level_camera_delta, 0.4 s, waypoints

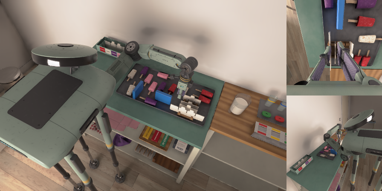R 241 960 750, -2 100 1, 43 0 90, 18. Base. Camera 1124, 1 79 61, 100 -2 0

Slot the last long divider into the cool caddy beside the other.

R529535463499499498500 B500500500
